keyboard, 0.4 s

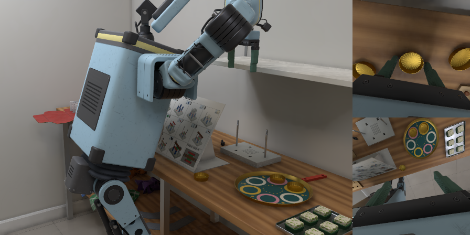R 228 161 1316, 0 100 0, 49 0 -87, 110. L 36 584 2123, 1 100 -1, 47 -1 -88, 68. Base. Camera 603, 0 25 97, 100 -2 0

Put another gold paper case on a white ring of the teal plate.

L> a1 f1 x5
